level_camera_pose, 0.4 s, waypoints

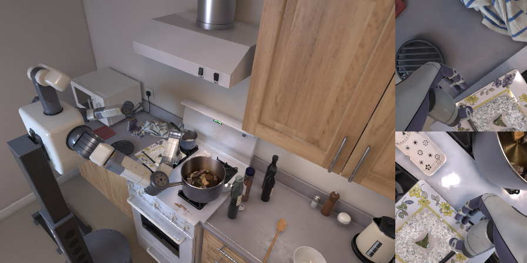R -129 1107 1183, -55 70 46, 59 71 -37, 34, tips 15 22 125, 23 71 126, 6 71 125, -10 41 65, -21 39 60. L -334 1086 1367, 60 70 -40, 47 -71 -53, 34, tips 15 -22 124, 24 -71 126, 7 -71 125, -10 -40 66, -22 -39 59. Base. Camera 2145, 2 61 80, 100 -4 0
R468777546445570546559571463034t500500500i500500500m500500500r500500500l500500500 L416772592560570460547429447034t500500500i500500500m500500500r500500500l500500500 B500500500

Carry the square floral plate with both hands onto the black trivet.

R470784544446564554546577455034l500500499 L424784589554564446546423455034
